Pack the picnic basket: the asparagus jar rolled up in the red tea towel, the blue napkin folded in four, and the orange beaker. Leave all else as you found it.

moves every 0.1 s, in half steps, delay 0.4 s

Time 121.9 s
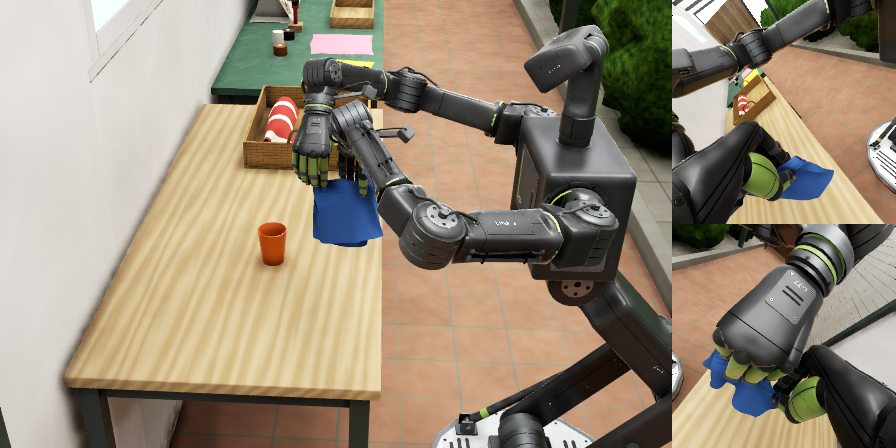C530 R495693627500600500486500401000t517533624i521548625m505547625r487547622l473549609e543672703 L516694624501600502486502401000t516467623i521453625m503454625r487453622l473450609e542668536

L504498501 B505436500
B505433500
B505432499
B506431499
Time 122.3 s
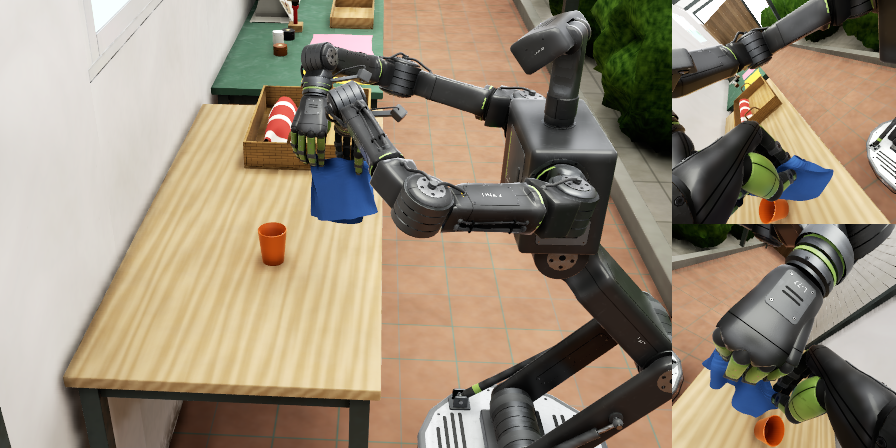C530 R493693653500600500486500401000t517533624i521548625m505547625r487547622l473549609e541672728 L514695649501600502486502401000t516467623i521453625m503454625r487453622l473450609e540668561

B506430500
B506430500
B506429499
B506430499
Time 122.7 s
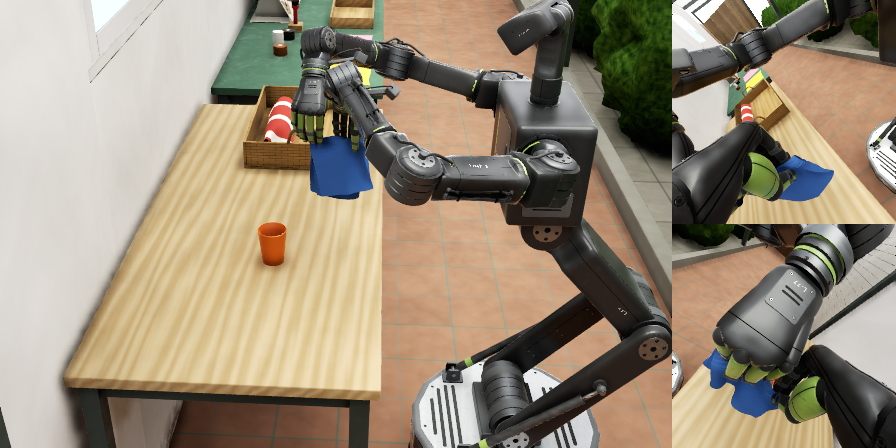C530 R491693682500600500486500401000t517533624i521548625m505547625r487547622l473549609e540672757 L513695678501600502486502401000t516467623i521453625m503454625r487453622l473450609e539668590

B506431500
B506432500
B505433500
B505434499
